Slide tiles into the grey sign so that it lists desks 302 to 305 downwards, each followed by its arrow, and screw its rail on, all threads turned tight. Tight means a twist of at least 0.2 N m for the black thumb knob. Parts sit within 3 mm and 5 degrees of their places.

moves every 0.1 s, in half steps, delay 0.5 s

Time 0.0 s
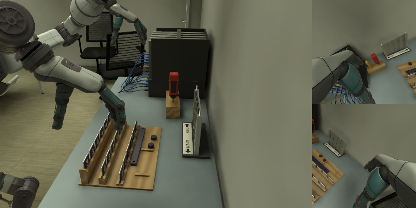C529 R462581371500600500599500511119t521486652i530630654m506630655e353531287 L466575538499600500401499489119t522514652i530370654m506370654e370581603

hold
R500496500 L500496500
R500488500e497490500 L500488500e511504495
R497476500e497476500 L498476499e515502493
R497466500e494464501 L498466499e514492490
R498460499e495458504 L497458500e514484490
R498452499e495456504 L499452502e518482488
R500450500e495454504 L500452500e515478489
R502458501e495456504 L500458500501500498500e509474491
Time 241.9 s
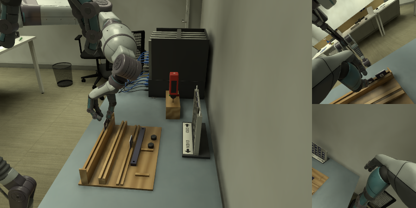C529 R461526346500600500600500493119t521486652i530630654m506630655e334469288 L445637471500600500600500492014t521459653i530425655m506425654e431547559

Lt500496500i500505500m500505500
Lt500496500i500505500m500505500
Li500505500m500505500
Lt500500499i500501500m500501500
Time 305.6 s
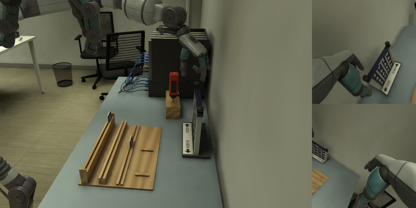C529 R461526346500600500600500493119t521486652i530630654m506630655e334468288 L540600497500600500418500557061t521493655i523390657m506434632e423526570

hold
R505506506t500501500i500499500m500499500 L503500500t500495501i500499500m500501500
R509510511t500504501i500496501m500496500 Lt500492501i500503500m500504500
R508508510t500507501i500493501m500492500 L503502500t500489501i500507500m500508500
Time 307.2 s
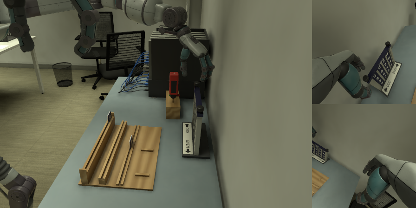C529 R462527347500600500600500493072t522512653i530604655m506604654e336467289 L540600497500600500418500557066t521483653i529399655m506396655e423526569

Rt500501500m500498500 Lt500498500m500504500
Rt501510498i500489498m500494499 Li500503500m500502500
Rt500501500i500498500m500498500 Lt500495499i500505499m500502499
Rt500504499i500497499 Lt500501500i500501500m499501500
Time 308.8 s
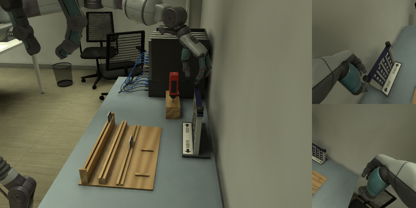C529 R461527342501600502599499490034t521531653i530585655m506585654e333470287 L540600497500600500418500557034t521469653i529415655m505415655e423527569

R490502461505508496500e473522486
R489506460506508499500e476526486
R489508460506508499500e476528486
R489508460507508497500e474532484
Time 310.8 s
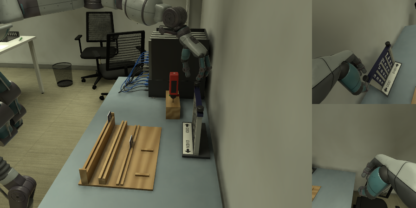C529 R453542309512595529593499465034t521531653i530585655m506585654e312507271 L540600497500600500418500557034t521469653i529415655m505415655e423527569

R523536523509498501500e530552492
R525532530507496500500e536548494
R528530537507494500500
R530528541507494500500
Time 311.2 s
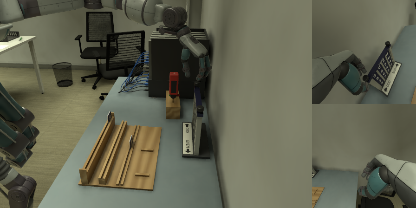C529 R456549310512592537593502464034t521531653i530585655m506585654e314519268 L540600497500600500418500557034t521469653i529415655m505415655e423527569

R531524543506492502500
R532524549504492501500e550534498
R533520555504492501500e552522502
R533516560503490500500e554518504
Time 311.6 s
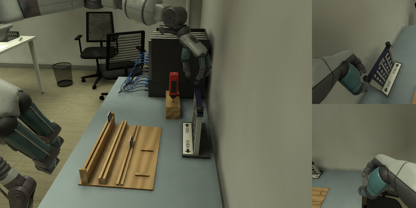C529 R462557317511589544595505468034t521531653i530585655m506585654e323532267 L540600497500600500418500557034t521469653i529415655m505415655e423527569

R534518563502490501500e561518506
R532512562500490500500e560512508
R531506563498490499500e557506509
R528506561497490500500e556500510
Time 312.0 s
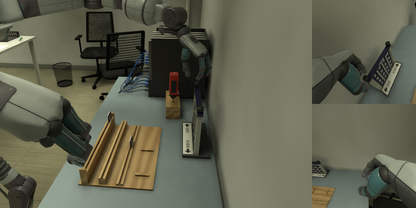C529 R468562327507587548596506473034t521531653i530585655m506585654e334539267 L540600497500600500418500557034t521469653i529415655m505415655e423526569

R527504563497490500500e560496513
R527502563496490499500e557492513
R525502562494490501500e560488515
R523496560493490500500e557480516
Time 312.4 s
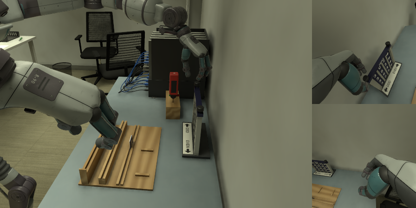C529 R475565341503588548598507481034t521531653i530585655m506585654e347542268 L540600497500600500418500557034t521469653i529415655m505415655e423527569

R520500558491490499500e552478517 Le501494498
R518494554491490499500e549476517
R518490551491490499500e546468518
R514498549490492500500e548470519
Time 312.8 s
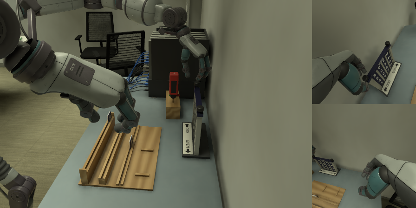C529 R480566352500589546599507487034t521531653i530585655m506585654e356542271 L540600497500600500418500557034t521469653i529415655m505415655e423527569

R515494548490492498500e542464520
R513494544488492499500e541462522
R514488539488494496500e537460521
R510496534487494498500e533468519
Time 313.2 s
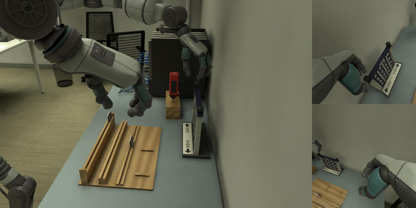C529 R484565366496592539600506495034t521531653i530585655m506585654e371535275 L540600497500600500418500557034t521469653i529415655m505415655e423526569

R510492531487494498500e529464518
R509490529488496499500e528456522
R510492524490496498500e522460518
R508490520488496496500e521460519
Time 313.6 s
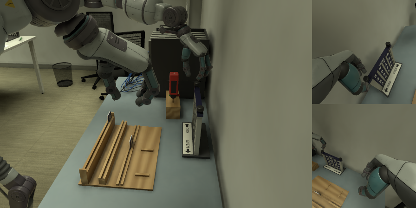C529 R487564375495595531600505500034t521531653i530585655m506585654e379527280 L540600497500600500418500557034t521469653i529415655m505415655e423526569

R505498518487496498500e521464519
R510480517488498496500e516456519
R506496512488498499500e517468517
R506494509490498498500e511468515 Le500498500
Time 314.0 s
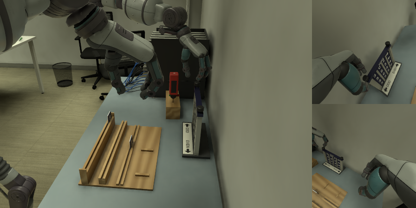C529 R490561381496597523600503504034t521531653i530585655m506585654e385518284 L541599497501600500418501557034t521469653i529415655m505415655e423525569

R506490509490498498500e507462515
R503496507491498499500e510470517
R505488506492500497500
R502494504492500497500e505474513
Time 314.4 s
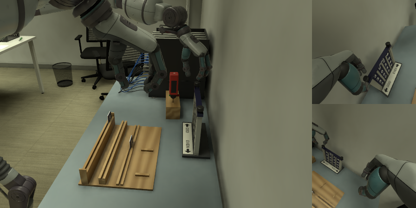C529 R491561383496599514600503505034t521531653i530585655m506585654e389512287 L540600497500600500418500557034t521469653i529415655m505415655e423525569

R503494502492500497500e504474512
R503494502494500498500e503480510
R503494502496500499500e505482511
R503498500496498499500e503488507
